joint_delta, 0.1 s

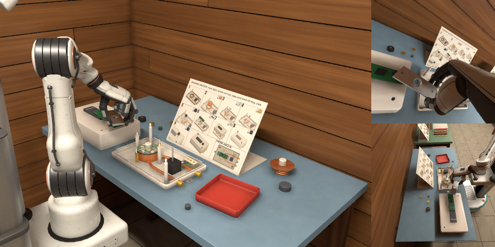R joints -53 -7 120 -61 73 76, 429 286 152, 2 4 -100, 91 -41 0, 43, tips 22 34 176, 34 99 178, 9 99 177, -15 61 80, -31 60 72. Torso joints 441. Base. Camera -384 -929 787, 64 65 -41, 72 -70 2

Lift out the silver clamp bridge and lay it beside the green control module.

R516472530546387426485t504542486i497478494m499477492r500500500l501500500 B500500500
